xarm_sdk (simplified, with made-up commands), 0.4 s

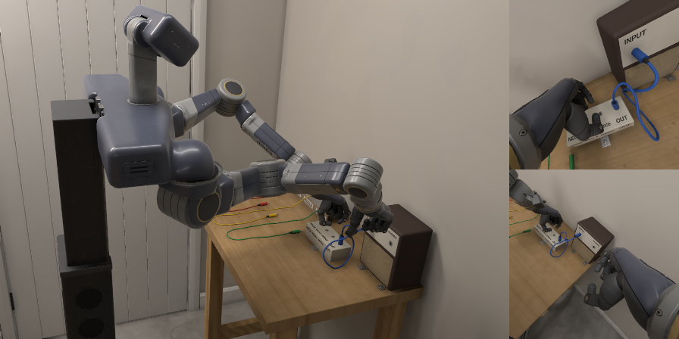R 501 -223 254, -7 20 -98, 94 34 0, 15, tips 18 26 106, 17 68 108, 6 44 74, -10 40 66, -21 39 60. L 628 68 86, 3 -23 -97, -100 -5 -2, 12, tips 17 -28 106, 17 -66 108, 6 -44 74, -10 -40 66, -22 -39 60. Base. Camera -156 -1070 867, 37 84 -41, 93 -37 7
right.set_servo_cartesian([501.1, -222.5, 253.6, -179.9, -12.3, 110.1])
right.set_gripper_position(131)
right.move_thumb(17.5, 25.9, 106.1)
right.move_index(17.2, 67.8, 107.6)
right.move_middle(6.4, 43.6, 74.4)
right.move_ring(-9.9, 40.2, 66.2)
right.move_little(-21.5, 39.2, 59.8)
left.set_servo_cartesian([627.5, 67.7, 85.7, -178.7, -13.6, -87.5])
left.set_gripper_position(109)
left.move_thumb(17.2, -27.6, 106.2)
left.move_index(17.3, -66.1, 107.8)
left.move_middle(6.5, -43.7, 74.3)
left.move_ring(-10.0, -40.0, 65.9)
left.move_little(-21.7, -38.7, 59.7)
base.move(0.0, 0.0, 0.0)

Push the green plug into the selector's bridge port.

right.set_servo_cartesian([501.1, -222.4, 253.5, -179.9, -12.3, 110.1])
right.set_gripper_position(134)
right.move_thumb(17.4, 25.8, 106.0)
right.move_index(17.2, 68.4, 107.2)
right.move_middle(6.3, 43.9, 74.5)
right.move_ring(-10.0, 40.3, 65.7)
right.move_little(-21.2, 39.2, 59.9)
left.set_servo_cartesian([617.2, 88.5, 88.5, -172.6, -8.1, -100.7])
left.set_gripper_position(107)
left.move_thumb(17.3, -27.0, 106.3)
left.move_index(17.0, -66.3, 107.2)
left.move_middle(6.5, -43.9, 73.9)
left.move_ring(-10.1, -39.9, 65.7)
left.move_little(-21.1, -38.6, 59.0)
base.move(0.1, 0.1, 0.0)
